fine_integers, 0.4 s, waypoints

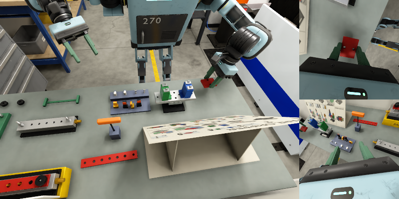R 409 -333 226, 63 43 -64, 57 -82 1, 59. L 450 178 72, 2 -24 -97, -100 -9 0, 45. Base. Camera 858 -165 566, -56 9 -82, 12 99 2
40854,-33282,22561,-25240,-7901,-11775,5948,45025,17790,7207,21891,-19973,2750,4533,0,0,0

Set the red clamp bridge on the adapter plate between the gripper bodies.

40872,-33303,22569,-25232,-7900,-11770,5948,48727,7410,18210,21428,-20433,2691,3536,-19,-17,2
